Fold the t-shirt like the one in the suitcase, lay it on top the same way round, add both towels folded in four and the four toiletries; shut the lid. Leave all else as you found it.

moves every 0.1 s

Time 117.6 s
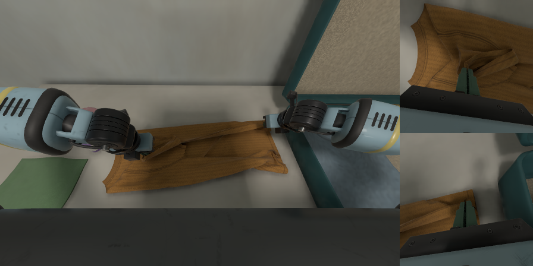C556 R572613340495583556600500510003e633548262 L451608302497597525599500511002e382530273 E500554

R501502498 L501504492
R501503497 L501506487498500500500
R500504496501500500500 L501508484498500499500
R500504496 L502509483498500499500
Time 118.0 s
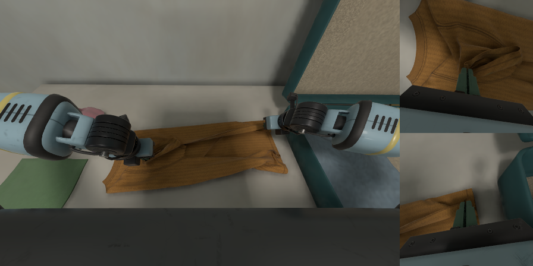C556 R572613339495583556600500510003e634548261 L452610298497597523599500511002e381532273 E500554

R501504496 L502509483498500499500
R501504497 L502508487498500500500e501503502
R501503498 L501506490498500500500e502500502
R500501499
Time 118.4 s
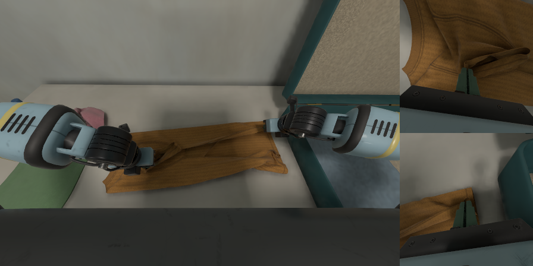C556 R572615337495582557600500510003e634549260 L452614292498598520599500511002e382533274 E500554

hold
hold
L500500500
R500500500500500500528 L500500499500500500528
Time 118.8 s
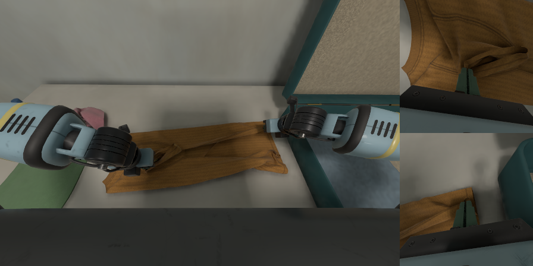C556 R572615337495582557600500510004e634549260 L453614291498598520599500511002e382533274 E500554

hold
L500500500
hold
hold
hold
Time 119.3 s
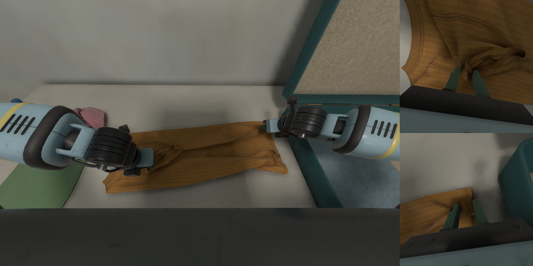C556 R572615337495582557600500510031e634549260 L453614291498598520599500511030e382533274 E500554

R501493495499500500500 L500494497499500500500
R501486490497500500500e504489496 L500486495497500500500
R500478484495501500500 L500478494496500500500
R497473480492500499500 L499474495495500500500
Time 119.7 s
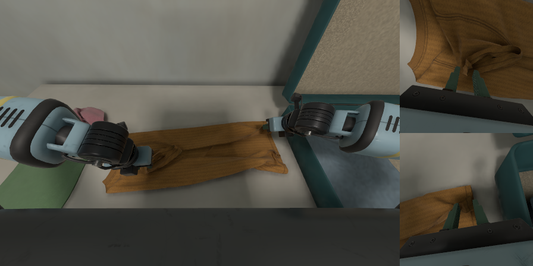C556 R573610333495584553600500509031e636545259 L453608289498599516599500511030e381530273 E500554

R495472478490500499500 L495473498495500500500
R493473478488500499500 L491473502496500500500
R491473477487499499500 L485474505496500500500
R490473477487499499500 L480475508496500500500
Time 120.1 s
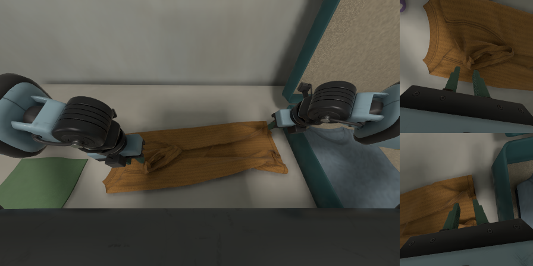C556 R570598324496592539600500510031e636540259 L449597290499599510599500511030e376525267 E500554

R489474478487499499500 L475476511496500500500e483492477
R487475478487499499500 L471477514495500500500e484493477
R485476478487499499500 L466478518495500500500
R484477480487500499500 L463480521496500500500
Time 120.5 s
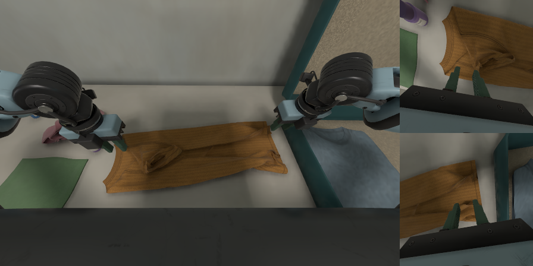C556 R565587314498598522599500511031e633535263 L437587296500600503599500511030e369523257 E500554

R486482484489500499500 L467484519497499500500
R489487488492500499500 L476489515498499500500
R494493494 L487494509
R498498498
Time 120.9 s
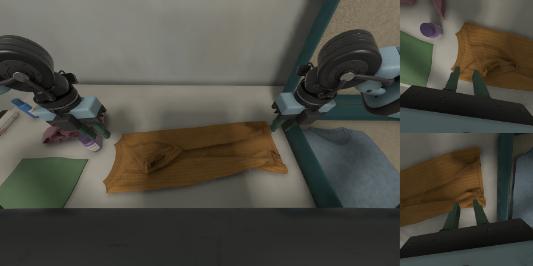C556 R561581309499599510599499511031e630531267 L426581302500600500599500512030e367524252 E500554

hold
hold
hold
B499496494
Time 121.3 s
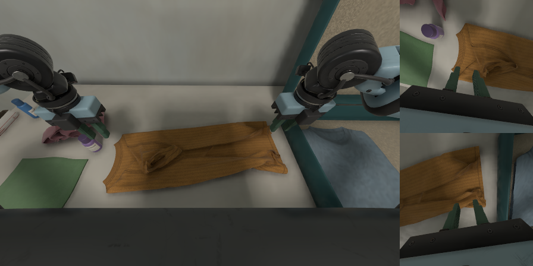C556 R561581309499599510599500511031e630531267 L426581302500600500599500512030e367524252 E500554

B497489484
R502500500 B496482473
B494476463
B493471456
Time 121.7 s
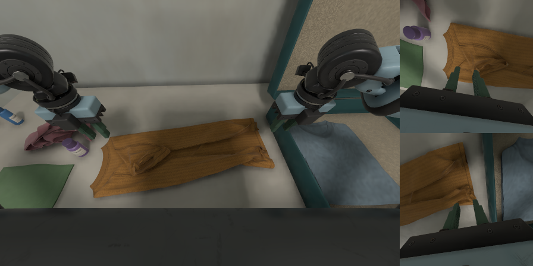C556 R561581309500599510599499511031e630531267 L426581302500600500599500512030e367524252 E500554

B492468452
B492467451
B492468452
B493471457
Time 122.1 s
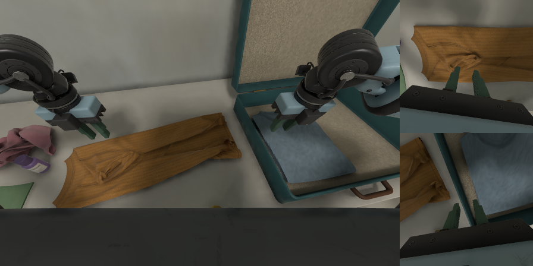C556 R561581309499599510599500511031e629531267 L426581302500600500599500512030e366524252 E500554

B494477464
B496483473
B498490484
hold
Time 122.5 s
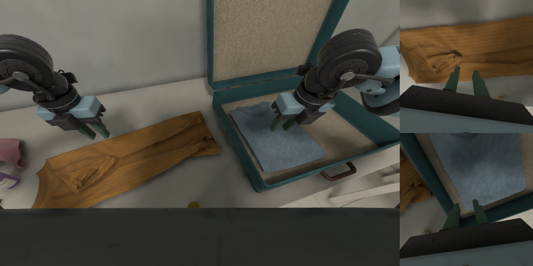C556 R561581309499599510599500511031e629532267 L426581302500600500599500512030e366524253 E500554

hold
hold
hold
hold
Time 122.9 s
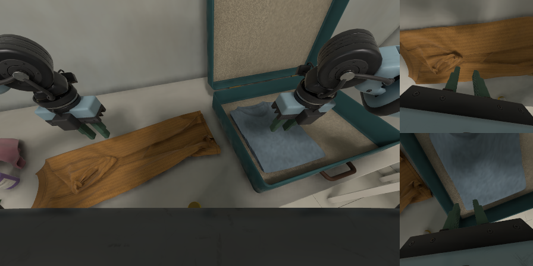C556 R561581309499599510599499511031e630531267 L426581302500600500599500512030e367524252 E500554

hold
hold
hold
R494500500500499500500 L507500508500499500500
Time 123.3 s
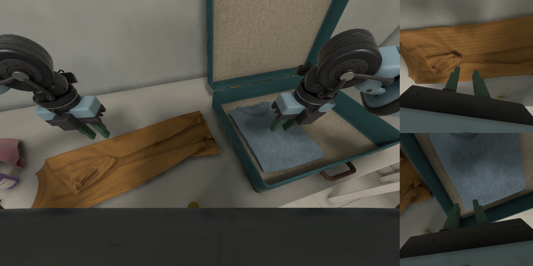C556 R561581309499599510599499511031e630531267 L426581302500600500599500512030e367524252 E500554

R487500501499498500503 L515500518500498500503
R479501502498496500500 L524501528500497500500
R473501502498495500500 L529502535500495500500
R471500502498495499500 L532502537500495500500
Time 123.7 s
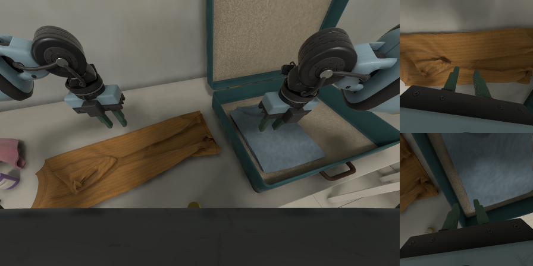C556 R551582309499600508599499517034e624531273 L436582315500600500598500518033e375521264 E500554

R472500502498495499500 L533502535500495500500e534494534
R472501501498495500500 L533502533500495500500e535495531
R473502501498495500503 L532503532501495500504e534497527
R474502502498495500500 L532504530501495499500
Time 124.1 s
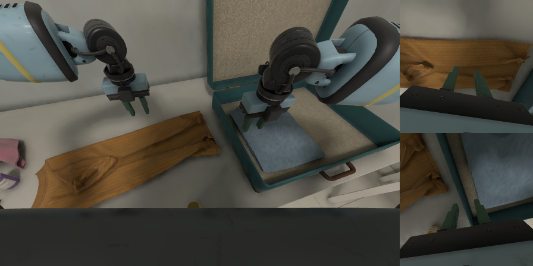C556 R539582310500600505597499524037e614530282 L450583329500600500597500525037e390520279 E500554

R475502502498495500500 L532505528500495500500
R475502501498495500500 L532505527500495500500
R476503501498495500503e480498512 L532505526501496500503
R477503501498495500500 L531505524501495500500
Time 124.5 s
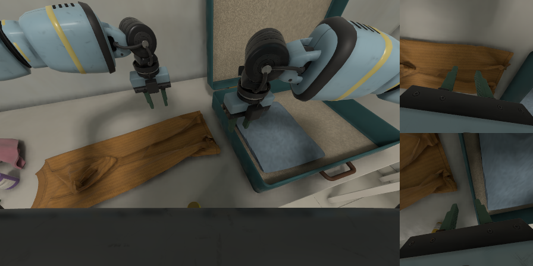C556 R529583310500600501595500531040e604530288 L464585341500600499595500532040e406522288 E500554

R477503501499495500500 L531506521501495500500
R478506501499496500500 L531509520
R479511502 L531513519500499500500
R480520502 L531519517500499500500
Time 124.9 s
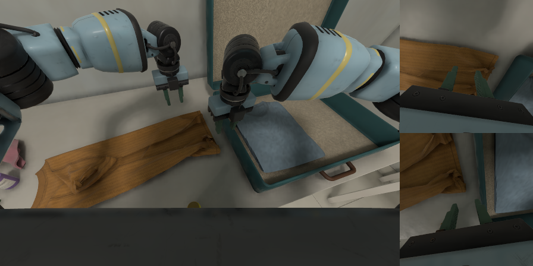C556 R519587311500600500594500535040e596532292 L478589349500600499593501536040e422526294 E500554

R481528502 L531525516
R482535502 L530531515
R483538502 L529533513
R486533501 L524529509
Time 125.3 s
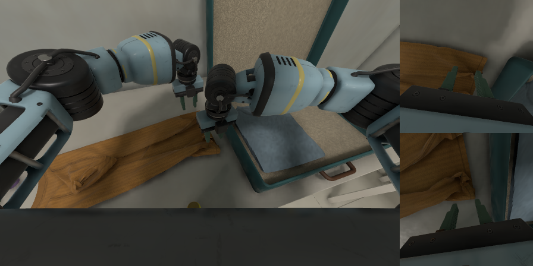C556 R512602311500600500594500535040e588539295 L490602355500600499593501536040e440535297 E500554

R490524501 L517521506
R495512500e495503501 L509511503
R498504500
hold
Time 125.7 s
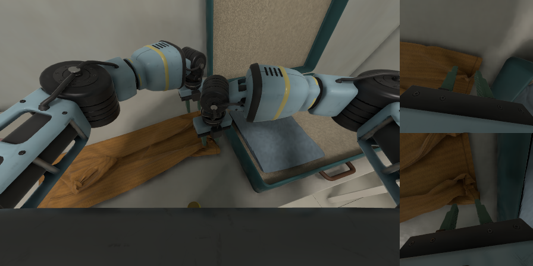C556 R510607311500600500594500535040e585542296 L494607357500600500593500536040e447540297 E500554

hold
E500499
E500490
E500479
E500474
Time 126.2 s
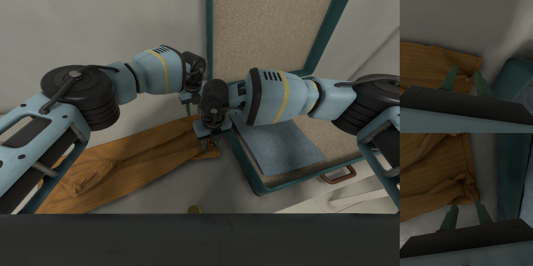C554 R510607311500600500594500535040e585543295 L494607356500600500593500536040e447541296 E500552

hold
hold
hold
hold
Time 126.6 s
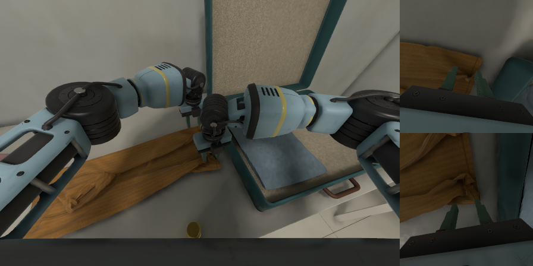C550 R510609310500600500594500535040e585545294 L494609355500600500593500536040e447542295 E500549

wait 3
R501504500 L500504501
R501509500 L500509502
R502515500 L501514502
R502518500500499500500 L501517503
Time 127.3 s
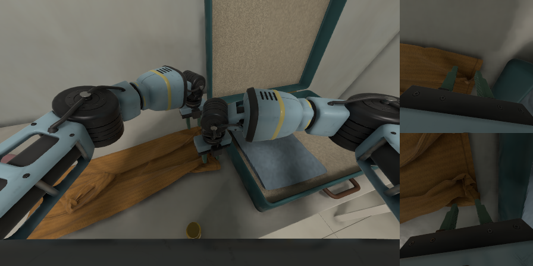C550 R510613310500600500594500535040e585547294 L494612356500600500593500536040e448545295 E500549

R503520500 L501519503
R503520499 L501519503500500499500
R502516500 L501515503
R501512500 L501511502
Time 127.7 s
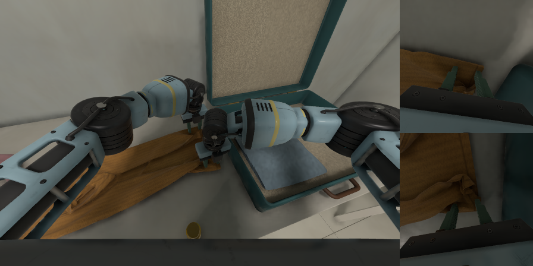C550 R511621310500600500593500536040e586551294 L494620357501600500593500536040e452550294 E500549

L501506501
hold
R500500500
hold
hold
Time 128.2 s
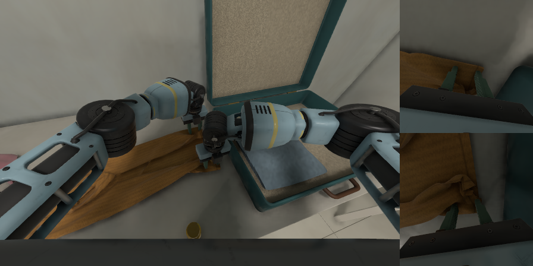C550 R511622310500600500593500536040e586552294 L494621357501600500593499536040e453551294 E500549

R500501500 L500501500
R500503500 L500502500
R500504500 L500503500
R500504500
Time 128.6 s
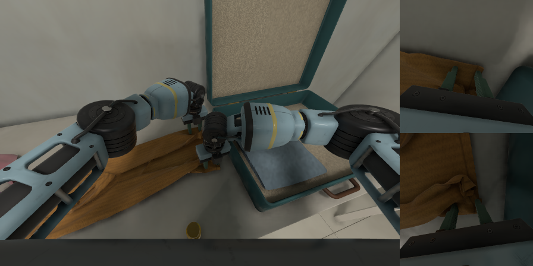C550 R511623310500600500593500536040e586552294 L494622358501600500593499536040e454551294 E500549

R500504500
R500503500500500499495 L500503500500500500495
L499503500
R499503500500500500494 L498503499500500500494
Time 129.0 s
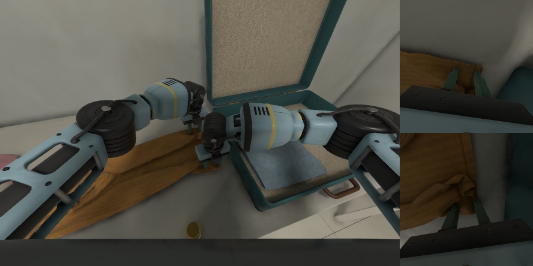C550 R511623310500600500593500536029e585552294 L494622358501600500593499536030e453551294 E500549

R499503499 L498503499
R498503499499500500494 L498503499500500501494
L497503500
R498503500500500500494 L497503500500500500494
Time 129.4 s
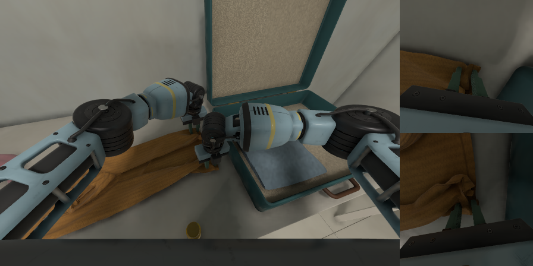C550 R511623310500600500593500536023e585553294 L493622357500600501593499536024e452551294 E500549

R498503499 L497503499
R498504499500500500494 L497504499500500500494
R498503499 L497503500
R498503500500500500496 L498503500499500501495
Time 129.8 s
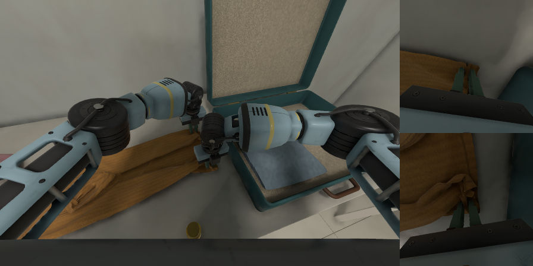C550 R510623309500600500593500536008e584553294 L492622357501600501593499536009e450550295 E500549

R498503500 L498503500
R498503500500500500495 L498503499
R498504499 L497503499
R498503499
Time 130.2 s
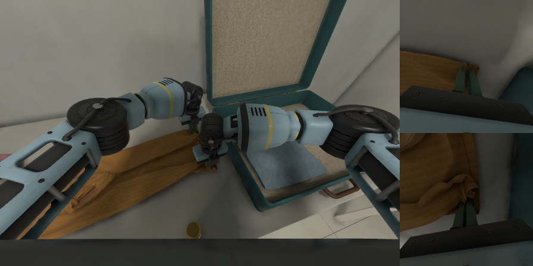C550 R509623309500600500593500536004e583553294 L492622357500600500593500536008e449550295 E500549

L498503500
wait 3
R500504500
hold
hold
R498498499 L497499499
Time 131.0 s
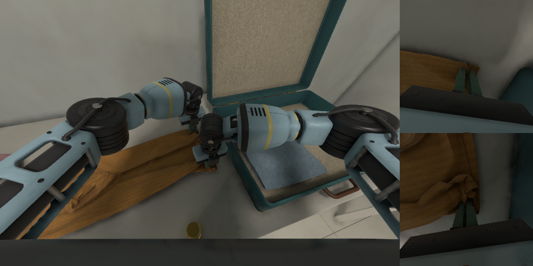C550 R509623309500600500593500536004e583553294 L492622357500600500593500536008e449550295 E500549

R496492498499500499500 L495494499
R493484498 L492487498
R492478497 L492480497
R491475496 L491477496500501500500
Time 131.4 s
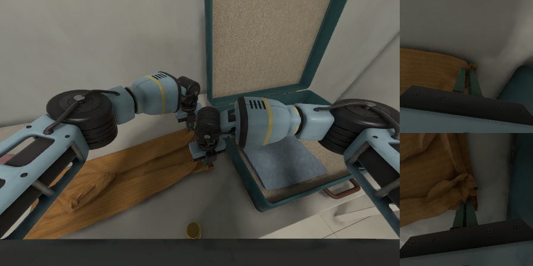C550 R506617308501600500593499536004e581550295 L489617355500600500593500536008e443546295 E500549

R491475495 L491478496
R490476496 L490478496
R489477496 L490478496
R489477495499501500500 L489477496
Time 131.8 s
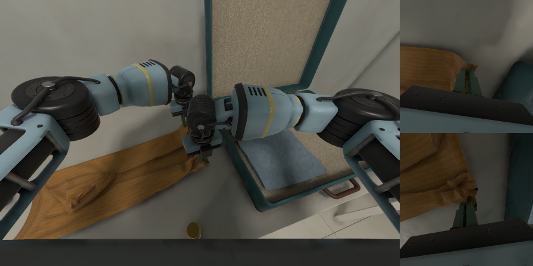C550 R502605306501600500593499536004e578545296 L484606353500600500594500535008e436540295 E500549

R489476495 L489478495
R488477495500500500500 L489477495
R488477495 L488477495
R488478494 L487477495
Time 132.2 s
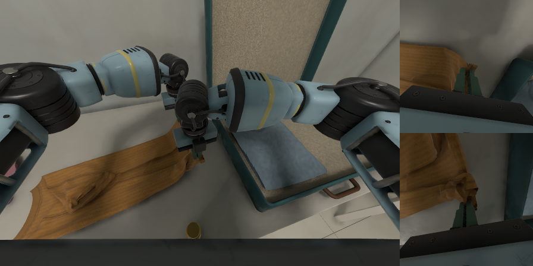C550 R497595303501600500593499536004e574540296 L479596351500600500594500535008e429534295 E500549

R488478494 L488478495
R490483495 L490482495
R492488497 L493487497
R496494499 L496493498
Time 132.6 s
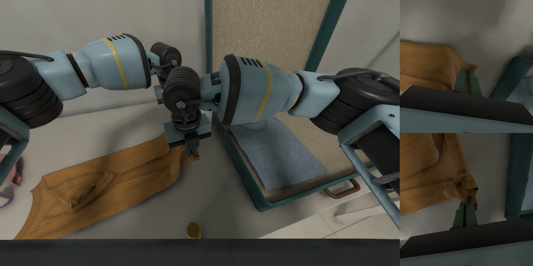C550 R493589302501600499593499536004e570536297 L476589349500600500594500535008e423529293 E500549

hold
hold
hold
R500500499
hold
